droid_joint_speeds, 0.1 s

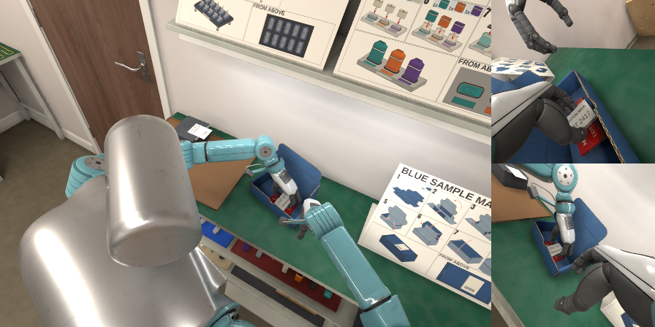R joints 78 45 -74 120 56 -70 48, 472 -102 957, -6 6 -100, 88 48 -3, 62, tips 15 8 125, 21 85 125, 4 85 125. L joints 64 17 -58 70 76 -66 -47, 560 32 858, 8 0 -100, -11 99 0, 40, tips 15 -21 124, 21 -75 125, 4 -75 125. Torso joints 292. Base. Camera 17 -292 1741, 48 46 -75, 72 -69 3

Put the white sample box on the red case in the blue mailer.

[0.00, 0.00, 0.00, 0.00, 0.00, 0.00, 0.00, 0.35, 0.000, 0.000, 0.000, 0.000, 0.000, 0.000, 0.000, 0.000, 0.000, 0.00, 0.00, 0.00, 0.00, 0.00, 0.00, 0.00, 0.58, -0.005, 0.030, 0.005, -0.001, -0.020, 0.000, 0.000, -0.015, 0.000, 0.000, 0.000, 0.000, 0.00]
